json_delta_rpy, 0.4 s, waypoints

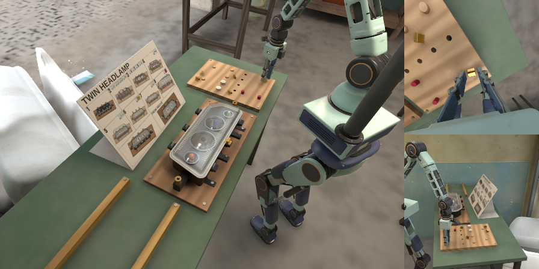R 449 3 31, 0 -1 -100, 25 -97 1, 33. Base. Camera -310 866 765, 56 -37 -74, -49 -87 6

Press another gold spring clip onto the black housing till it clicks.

{"arm": {"position": {"x": -0.3, "y": -0.1, "z": -0.2}, "rotation": {"roll": 0.5, "pitch": -0.1, "yaw": 0.5}, "grip": 0.05}, "base": {"forward": 0.0, "left": -0.2, "turn_left": 0.0}}
